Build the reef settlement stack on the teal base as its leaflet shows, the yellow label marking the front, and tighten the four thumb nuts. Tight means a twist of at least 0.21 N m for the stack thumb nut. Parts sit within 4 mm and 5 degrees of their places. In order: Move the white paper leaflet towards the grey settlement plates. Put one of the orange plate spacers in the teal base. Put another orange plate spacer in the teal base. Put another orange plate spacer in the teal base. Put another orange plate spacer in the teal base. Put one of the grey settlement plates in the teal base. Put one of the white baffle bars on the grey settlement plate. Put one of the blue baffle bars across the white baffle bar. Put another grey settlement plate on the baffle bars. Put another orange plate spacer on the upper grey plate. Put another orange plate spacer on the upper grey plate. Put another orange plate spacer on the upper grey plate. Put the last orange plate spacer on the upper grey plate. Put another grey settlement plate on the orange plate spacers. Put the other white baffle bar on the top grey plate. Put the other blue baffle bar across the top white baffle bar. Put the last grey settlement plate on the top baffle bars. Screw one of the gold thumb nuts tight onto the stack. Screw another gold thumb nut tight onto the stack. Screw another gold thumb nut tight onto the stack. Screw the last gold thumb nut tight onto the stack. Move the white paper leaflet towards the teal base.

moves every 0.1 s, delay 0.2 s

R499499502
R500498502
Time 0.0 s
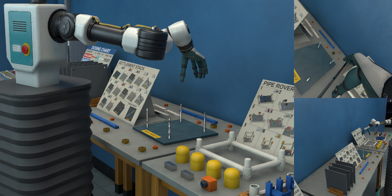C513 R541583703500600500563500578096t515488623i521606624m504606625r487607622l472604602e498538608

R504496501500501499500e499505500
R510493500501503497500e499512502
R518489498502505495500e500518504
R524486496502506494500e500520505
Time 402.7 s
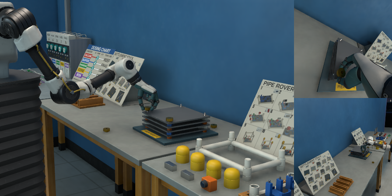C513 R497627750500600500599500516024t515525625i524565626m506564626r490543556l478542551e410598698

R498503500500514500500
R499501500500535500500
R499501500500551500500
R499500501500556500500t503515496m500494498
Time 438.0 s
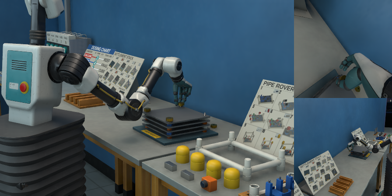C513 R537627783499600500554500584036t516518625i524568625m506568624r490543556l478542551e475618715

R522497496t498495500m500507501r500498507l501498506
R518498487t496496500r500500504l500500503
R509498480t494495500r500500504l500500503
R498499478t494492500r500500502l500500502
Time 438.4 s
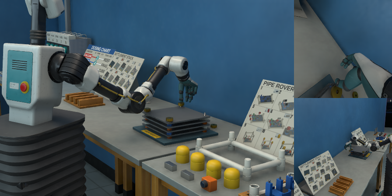C513 R546627784500600500554500584043t519519624i524577625m506578625r490541562l478540556e479612717

R488500481t496490501i500501501r500500502
R480500488t499489501m501500500
R477499499t502492501r500499501l501500501
R479498508t504496500r500499501
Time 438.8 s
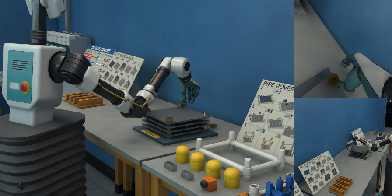C513 R543627777500600500554500584051t510512624i524579626m506578625r490541564l478540558e480618710

R486499516t505500500
R494499520t505504500r500500501l500499501
R505498519t503507501r500500501
R513498514t501509501
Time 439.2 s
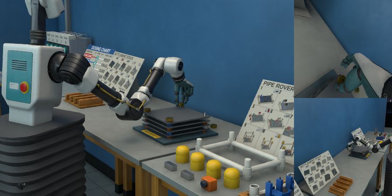C513 R538627782500600500553500585058t515505624i524579626m507578625r490540565l479539559e476618715

R519498505t499509500
R520498495t496509500
R516498485t494505499
R509498479t493501499
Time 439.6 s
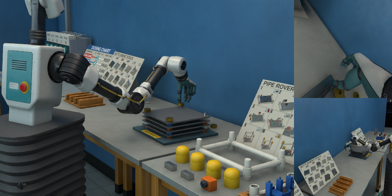C513 R544627786499600500553500585047t520517625i524579626m507578625r490540566l479539560e478612718

R498499478
R488499481t496494500
R480499489t499493501
R477499498t502490501
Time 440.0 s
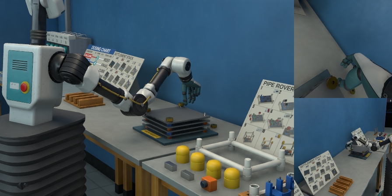C513 R546627779500600500553500584041t512522623i524579626m507578625r490540566l479539560e480614713

R479499509t505491501
R484499517t509496501
R493498521t511501501
R503498521t510508501
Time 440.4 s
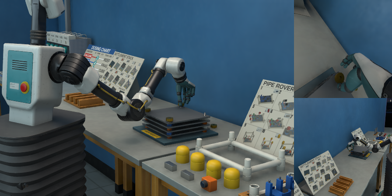C513 R538627779500600500553500585058t509505624i524579626m507578625r490540566l479539560e476619713

R513498515t505511500
R519498506t501510500
R519498495t498507500
R515498486t496504500
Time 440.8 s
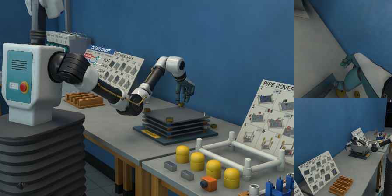C513 R542627786499600500553500585049t521514624i524579626m507578625r490540566l479539560e477613718

R506498481t495500500
R497499478t494496500
R487499482t496493500
R480500487t498489501
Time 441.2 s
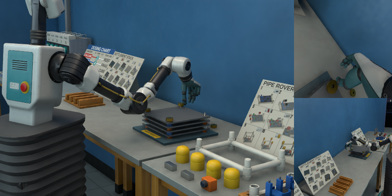C513 R547627780500600500553500584039t515525623i524579626m507578625r490540566l479539560e480614713

R477499499t502488501
R478499508t504490501
R484499517t507495501
R492499522t508501501
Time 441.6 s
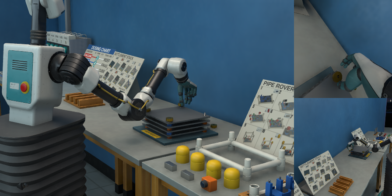C513 R540627778500600500553500585054t509509624i524579626m507578625r490540566l479539560e478619711

R503498521t507506500
R512498516t504510500
R518498505t500510500
R519498495t497508500
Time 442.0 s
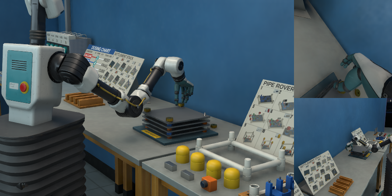C513 R539627785500600500553500585056t519507625i524579626m507578625r490540566l479539560e476617716

R515498486t495505500
R508498480t493501500
R497499478t494497500
R487499481t495494500
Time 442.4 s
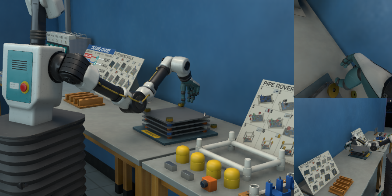C513 R547627782500600500554500584041t518522624i524579626m507578625r490540566l479539560e480613715

R480500489t498491500
R477499497t501490501
R482499501t504491501
Rt508495501
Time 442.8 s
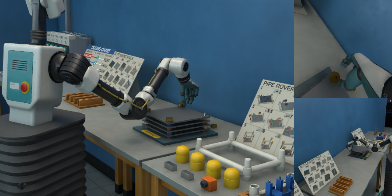C513 R543627777500600500554500584045t508518623i524579626m507578625r490540566l479539560e480618710

Rt509500500
Rt507503500
Rt505504500
R496498504t504506500
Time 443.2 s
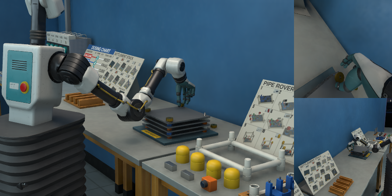C513 R540627777500600500553500585055t514509624i524579626m507578625r490540566l479539560e478620710

R491499511t503507500
R492499517t502508500
R498498521t502510500
R508498518t500511500
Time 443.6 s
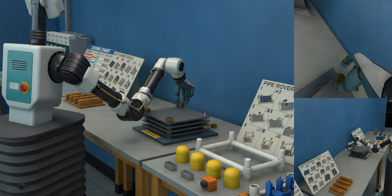C513 R538628780499600500553500585055t517508624i524579626m507578625r490540566l479539560e477619712

R516498511t498510500
R518498501t497504500
R517497492t497501500
R511497485t498497500
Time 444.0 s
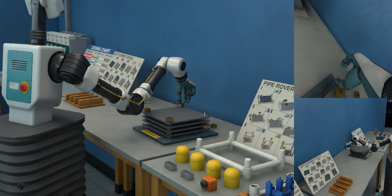C513 R542628786499600500553501585044t518519624i524579626m507578625r490540566l479539560e477614717

R503498481t498495500
R494499480t498494500
R486500484t499492500
R480499491t501490501
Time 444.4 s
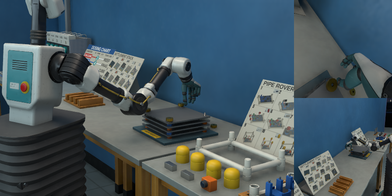C513 R547627780500600500553500585041t515522624i524579626m507578625r490540566l479539560e480614714

R477499501t503491501
R478499510t505494501
R484499518t507499500
R494498521t507503500
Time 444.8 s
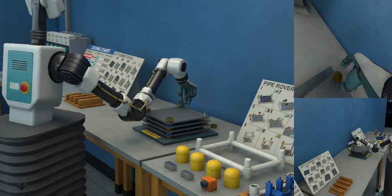C513 R540628777500600500553500585053t510510624i524579626m507578625r490540566l479539560e479619710

R505498520t506507500
R513498515t503510500
R519498506t499512500
R519498496t496510500
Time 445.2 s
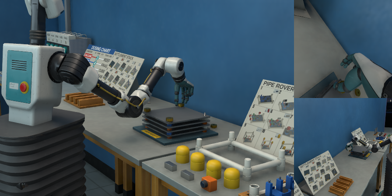C513 R539628785499600500553500585057t520507624i524579626m507578625r490540566l479539560e476617716

R516498486t494506500
R507498481t494501500
R497498479t495498500
R488499483t497496500
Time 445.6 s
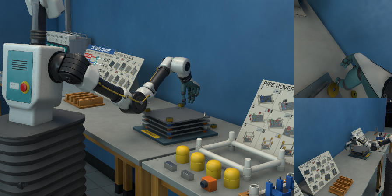C513 R547628782500600500554500584042t516522624i524579626m507578625r490540566l479539560e480613714

R481499488t499494500
R478499498t501493501
R478498508t505493501
R483498516t508496501
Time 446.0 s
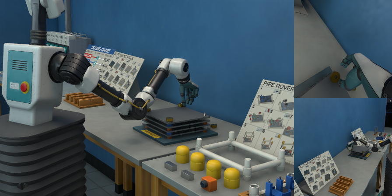C513 R542628776500600500553500585046t508517624i524579626m507578625r490540566l479539560e479619709

R491498521t510501501
R502498522t509507500
R511498518t506510500
R518498509t501511499
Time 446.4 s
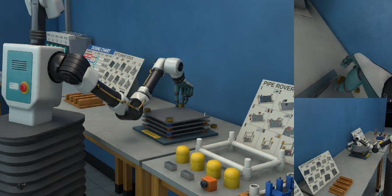C513 R538628783499600500553500585056t518507625i524579626m507578625r490540566l479539560e475618715

R519498498t498507499
R516497489t496504500
R510498482t495501500
R501498480t495498501
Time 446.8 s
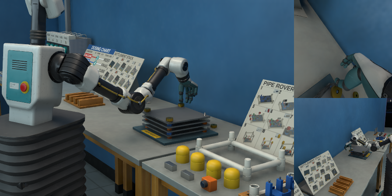C513 R546628784500600500553500585043t520521624i524579626m507578625r490540566l479539560e479613716

R492499480t495494501
R484499485t497491501
R477499493t500489501
R479499500t502491501
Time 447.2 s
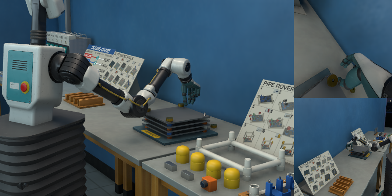C513 R545628777500600500554500584043t512521624i524579626m507578625r490540566l479539560e480617710

R486498503t505494501
R494498502t506498500
Rt505501500
Rt504503500
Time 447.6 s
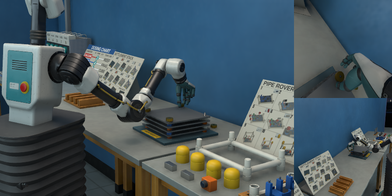C513 R539628777500600500553500585053t513510625i524579626m507578625r490540566l479539560e478620709

Rt502504500
Rt501505500
R499498500t501506499
Rt500506499
Rt500507499
hold
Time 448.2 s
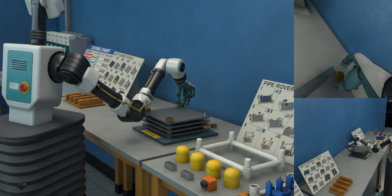C513 R540628777500600500553500585052t516512624i524579626m507578625r490540566l479539560e478620710

Rt500508500
Rt499508500
R499497500t499504500i500494500m500495500
R496498495t499502500
R493498490t499501500i500494500m500495500
R493498490i500494500m500495500
Ri500494500m500495500
Ri500493500m500495500
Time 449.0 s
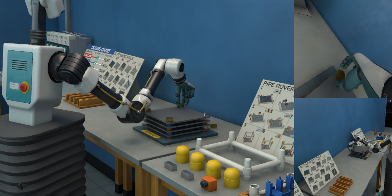C513 R538628775500600500553500585045t515513624i524573626m507573625r490540566l479539560e478622708

Ri500493500m500495500
Ri500498500m500495500
Ri500499499m500494500
Rt500505500i499495499m500498499
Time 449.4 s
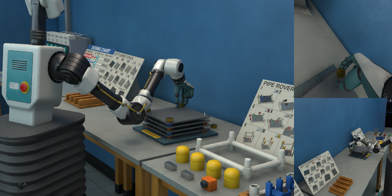C513 R538628774500600500553500585039t515513624i524566626m507567626r490540566l479539560e478622707

Rt501516498i499489497m499494497r500500498l500501498
Rt502528494i498484495m499488494r500500497l501500497
R498498499500501500500t503533490i497480493m499484493l501501497
R498498498500506500500r500500497l501501497
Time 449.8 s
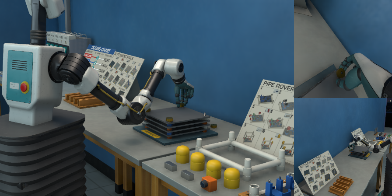C513 R538628774500600500553500585025t516524623i524563625m506564625r490540564l479539558e478622707

R498498498500512500500t502530490i496478493m499483493r500500497
R498498499499518500500i496478492r500500497l500500498
R499498499499522500500t504529490r500500497l500500498
R499498498499525499500l500500498
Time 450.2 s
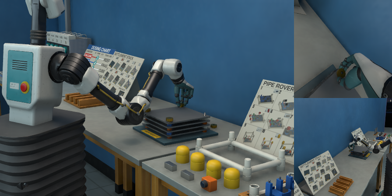C513 R538628774499600501565500576022t513525623i525562626m505563625r490540561l479540555e475623709

R499498498500525499500t507530489r500501497l500501498
R499498498500525500500
R498498498499525500500
R498498499499526500500r499501498l500501498
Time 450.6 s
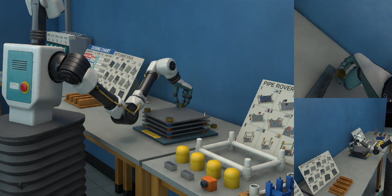C513 R538628774500600501587500550022t513525624i525561626m505562625r490541558l479541553e470624715

R498498499499524500500
R498498499499516500500
hold
Rt508530489r500501500
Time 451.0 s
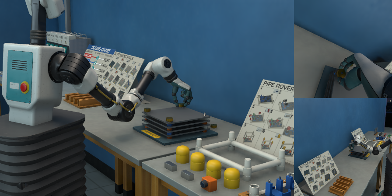C513 R538628774500600500598500522022t512525623i525561626m505562625r490542556l478542551e466622720

hold
hold
R498498499500507500500
R498498499500514500500t509530489i495479491
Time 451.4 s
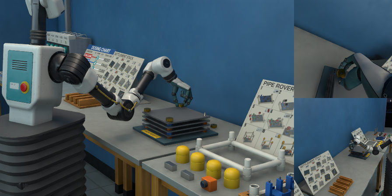C513 R538628774500600500598500521022t513525624i525561626m505562625r490543556l478542551e466621721

R498498499500520500500
R498498499500523500500
R498498499500517500500
hold
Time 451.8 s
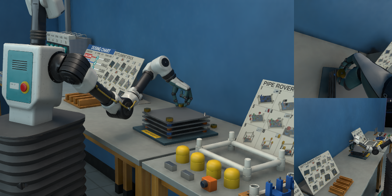C513 R538628774500600501600500497022t513524624i523562626m505562625r490543556l478542551e465619724

hold
hold
R498498499499507500500
R498498499499514500500
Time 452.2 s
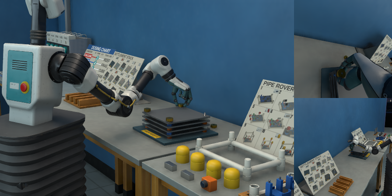C513 R538628774500600501600500491022t513524624i523562626m505562625r490543556l478542551e464618725

R498498499500521500500
R498498499500525500500t510531488
R498498499500528500500
R498498499500527500500
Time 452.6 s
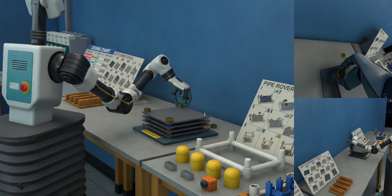C513 R538628774500600500594500467022t513524624i523561626m505562625r490543556l478542551e464613729

R497498499500518500500
hold
hold
hold
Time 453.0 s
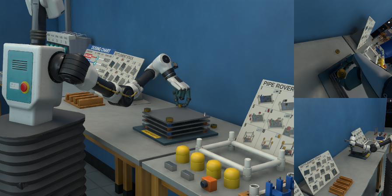C513 R538628774500600500584500445022t513524623i523561626m505562625r490543556l478542551e465608732

R497498500499508500500
R498498499500515500500
R498498499500521500500
R497498499500523500500t513531489
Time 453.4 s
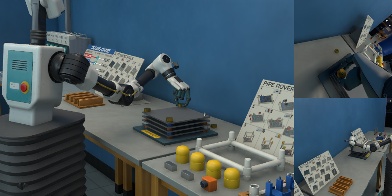C513 R538628774500600500580500440022t512524623i523561626m505563625r490543556l478542551e466607733

R497498499500517500500
hold
R497498499500503501500
Rt515532488i497480492m500482492
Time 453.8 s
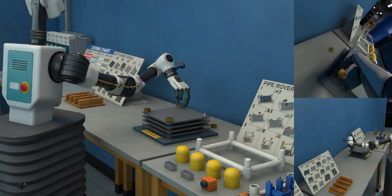C513 R539628774501600500564500423023t511524623i523560626m505563625r490543556l478542551e468598736

hold
hold
R497498499500505500500
R497498499500508500500t516532488m500482491
R497498499500511500500
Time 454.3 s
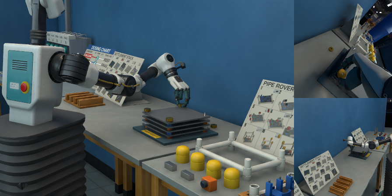C513 R539628774500600500564500423022t511524623i523560626m505563625r490543556l478542551e468597736

R496498499500512500500
Rt498523492m499481491
R492497501501503501500t489508497i499487494m499486494
hold
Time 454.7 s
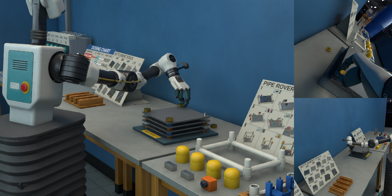C513 R540628773501600499552499415000t529548616i522553624m507559623r490543556l478542551e470591738

Rt490506498i498487494m498485493
Rt490510497i495482494m498481493
R492495503
R492492504t490511495i494481493m497479491
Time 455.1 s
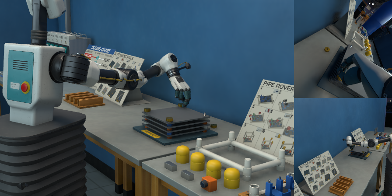C513 R540628773500600500551500414000t530548616i524553624m507558624r490543556l478542551e470590738

R492490505t491508497i493485494m498484492l500500501
R492489505t489493503i496500499m498498497r500499502l500500503
R493487505500494500500t487476506i499518501m498514499r500498507l501498506
R493484504500488500500t490471506i500526500m498518499r500498509l501498507
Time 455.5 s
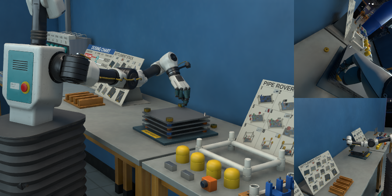C513 R540627773500600500551500414000t530546618i525553626m509558627r490543556l478542551e470589738

R494485500500482500500t491473504i499520499m499516498
R499486497500479500500t496487501i499512499m499510499r500500504l500499503
R505487497500477500500m499504499
R512488498500476501500i500502500
